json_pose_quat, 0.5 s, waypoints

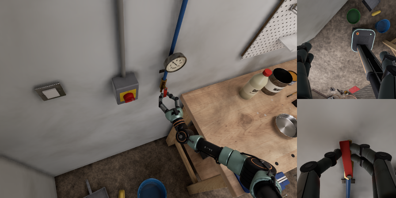R 463 -727 1035, 70 -71 0, 71 70 -6, 14, tips 0 -17 146, 12 14 146, -12 15 146. L 313 325 1303, 0 0 -100, 0 -100 0, 126, tips 0 75 145, 12 -74 147, -12 -74 147. Camera 409 -202 1865, 13 -49 -86, -91 -40 9
{"right": {"position": [0.463, -0.727, 1.035], "rotation": [0.644, 0.254, 0.661, -0.290], "gripper": 0.014, "thumb": [0.000, -0.017, 0.146], "index": [0.012, 0.014, 0.146], "middle": [-0.012, 0.015, 0.146]}, "left": {"position": [0.313, 0.325, 1.303], "rotation": [0.000, -1.000, 0.000, 0.001], "gripper": 0.126, "thumb": [0.000, 0.075, 0.145], "index": [0.012, -0.074, 0.147], "middle": [-0.012, -0.074, 0.147]}}

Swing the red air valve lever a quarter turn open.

{"right": {"position": [0.472, -0.719, 1.035], "rotation": [0.666, 0.307, 0.639, -0.232], "gripper": 0.000, "thumb": [0.000, -0.007, 0.142], "index": [0.012, 0.011, 0.145], "middle": [-0.012, 0.010, 0.145]}}
